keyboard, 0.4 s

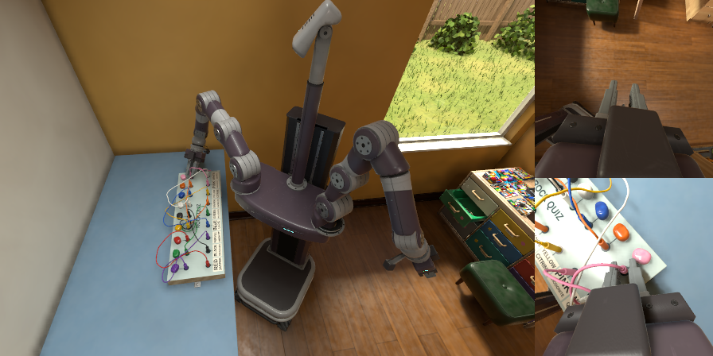R -355 974 992, -23 76 -60, -94 0 35, 20. L 543 761 382, 62 78 -1, 0 -2 -100, 25. Base. Camera 1043, 3 70 71, 100 -5 0

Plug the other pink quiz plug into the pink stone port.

R> r8 w1
